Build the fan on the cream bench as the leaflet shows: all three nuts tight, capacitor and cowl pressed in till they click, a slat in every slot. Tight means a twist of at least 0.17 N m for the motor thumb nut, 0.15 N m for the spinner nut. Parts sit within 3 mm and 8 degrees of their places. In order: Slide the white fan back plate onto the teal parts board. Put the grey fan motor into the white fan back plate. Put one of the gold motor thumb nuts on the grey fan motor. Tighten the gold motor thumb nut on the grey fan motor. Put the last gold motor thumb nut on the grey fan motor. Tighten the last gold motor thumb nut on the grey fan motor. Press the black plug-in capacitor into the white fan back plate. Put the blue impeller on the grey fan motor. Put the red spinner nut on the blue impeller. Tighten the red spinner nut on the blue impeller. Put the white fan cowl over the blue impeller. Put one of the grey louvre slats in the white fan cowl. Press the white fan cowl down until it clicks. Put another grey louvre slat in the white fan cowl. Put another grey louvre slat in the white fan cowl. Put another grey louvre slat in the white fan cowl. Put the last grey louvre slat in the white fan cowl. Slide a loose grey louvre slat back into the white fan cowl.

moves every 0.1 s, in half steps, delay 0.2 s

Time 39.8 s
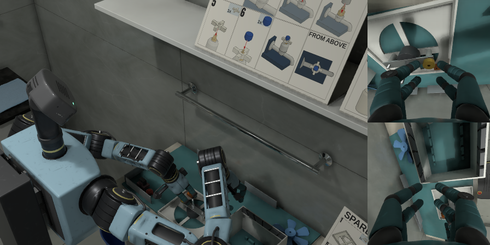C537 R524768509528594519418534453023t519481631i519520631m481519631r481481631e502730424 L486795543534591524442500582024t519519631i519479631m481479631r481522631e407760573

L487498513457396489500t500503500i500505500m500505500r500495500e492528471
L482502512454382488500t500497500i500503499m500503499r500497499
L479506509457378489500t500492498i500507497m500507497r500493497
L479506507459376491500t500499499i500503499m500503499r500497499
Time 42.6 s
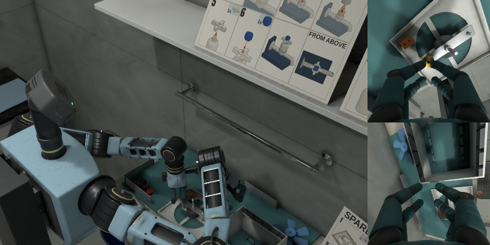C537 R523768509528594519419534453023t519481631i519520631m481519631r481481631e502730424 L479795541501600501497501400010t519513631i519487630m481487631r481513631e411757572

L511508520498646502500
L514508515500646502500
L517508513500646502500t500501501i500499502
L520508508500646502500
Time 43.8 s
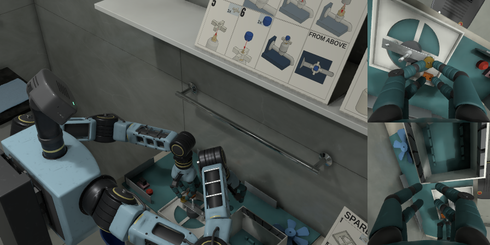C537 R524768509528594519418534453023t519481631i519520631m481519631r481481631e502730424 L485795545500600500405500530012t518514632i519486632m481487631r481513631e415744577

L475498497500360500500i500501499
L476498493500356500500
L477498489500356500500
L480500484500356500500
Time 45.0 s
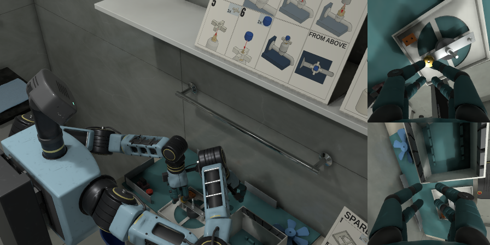C537 R524768509528594519418534453023t519481631i519520631m481519631r481481631e502730424 L479795539500600500539500408012t518514631i519486631m481487631r481513631e412756571

L494508518500606500500
L498508521500632500500t500499500
L503508522500642500500e503468530
L507506521498646500500t500499501e504466528
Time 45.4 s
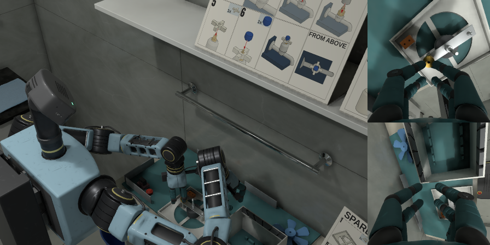C537 R523768509528594519419534453023t519481631i519520631m481519631r481481631e502730424 L479796541500600501497501400011t518514631i519487631m481487631r481513631e411755574

L511506520498648502500e507464521
L514506517498648502500e511466514
L517506513500648502500e514466507
L520506508500648500500
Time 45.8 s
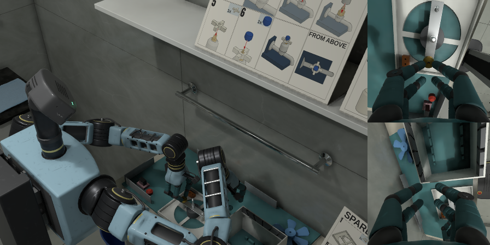C537 R523768509528594519418534453023t519481631i519520631m481519631r481481631e502730424 L480796544500600500426500433011t518513632i519486631m481487631r481513631e412749578

L521506502500648500500
L520508498500648500500
L516508497500622500500t501500499
L509506496502578500500i500499502
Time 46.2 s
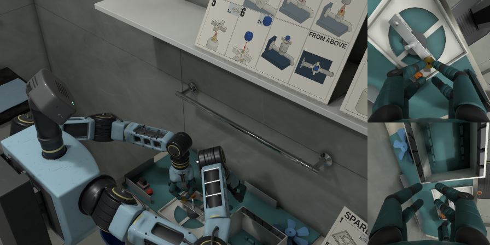C537 R523768509528594519418534453023t519481631i519520631m481519631r481481631e502730424 L484796545500600500400500509011t518514632i519487630m481487631r481513631e415744578

L503506497502538500500
Lt500499500
hold
Li500497502
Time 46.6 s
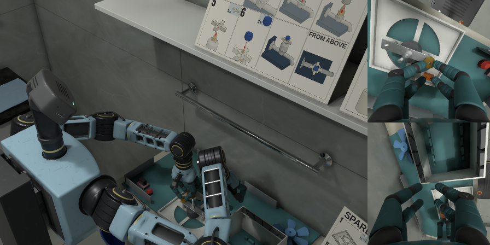C537 R523768509528594519418534453023t519481631i519520631m481519631r481481631e502730424 L486796545500600500409501541010t519514631i519488631m481487631r481513631e416742577

L496506499t500498500
L496498499i500496502
L494492499500492502500
L488490501500454502500
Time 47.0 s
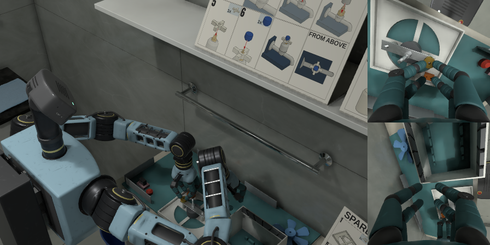C537 R523768509528594519418534453023t519481631i519520631m481519631r481481631e502730424 L486795545500600500409501542010t519514631i519488631m481487631r481513631e416742577

L482492504500410500500e492508508
L476494503500378500500t500501500i500500499
L475498499500364500500i500501498
L476498495500358500500i500502499
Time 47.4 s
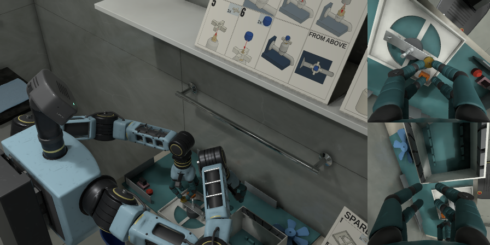C537 R524768509528594519418534453023t519481631i519520631m481519631r481481631e502730424 L484794545500600500400500504012t519513631i519485633m481487631r481513631e415744578

L477500491500356500500i500501499
L480500486500356500500e490528492
L482500483500356500500
L485500481500356500500
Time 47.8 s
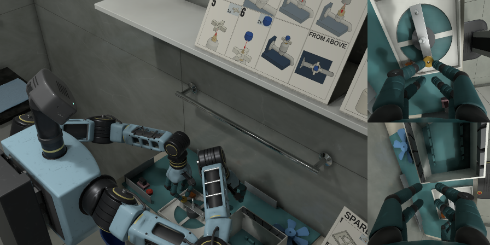C537 R524768509528594519418534453023t519481631i519520631m481519631r481481631e502730424 L480794544500600500428500430011t519514631i519486631m481487631r481513631e412749578

L489498478500356500500
L495500477500356500500
L499500478500364500500
L500510484500402500500e503518475
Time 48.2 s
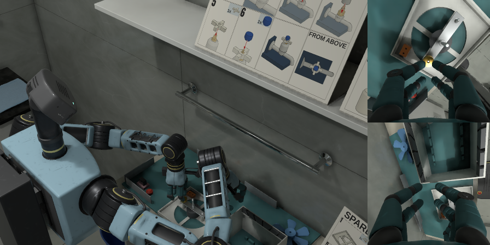C537 R523768509528594519418534453023t519481631i519520631m481519631r481481631e502730424 L479794541500600500501500400011t519514631i519486631m481487631r481513631e411754574

L498516492500452500500
L495514505500524500500
L493510516500582500500
L497508521500622500500
